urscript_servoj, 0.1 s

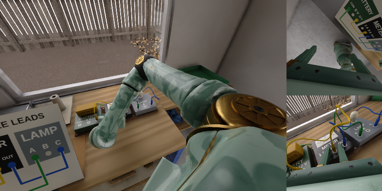R joints 98 29 -128 115 98 -148 32, 487 -289 67, 53 -73 -44, -81 -58 -1, 23. L joints 146 47 -124 90 162 -119 75, 489 310 334, -6 0 -100, 0 -100 0, 110. Torso joints 277. Base. Head -52 41. Camera 143 -66 521, 47 -59 -65, -79 -62 0
servoj([1.7118, 0.5027, -2.2416, 2.0155, 1.7064, -2.5827, 0.5649]) # right
rq_move(201) # right
servoj([2.5532, 0.8234, -2.1557, 1.5787, 2.8237, -2.0704, 1.3162]) # left
rq_move(0) # left
set_torso([0.277])
set_base([0.000, 0.000, 0.0000])
set_head([-0.9034, 0.7134])

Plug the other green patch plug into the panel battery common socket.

servoj([1.7160, 0.4939, -2.2472, 2.0142, 1.7181, -2.5867, 0.5753]) # right
servoj([2.5530, 0.8241, -2.1557, 1.5798, 2.8230, -2.0699, 1.3164]) # left
set_base([0.000, 0.000, 0.0002])
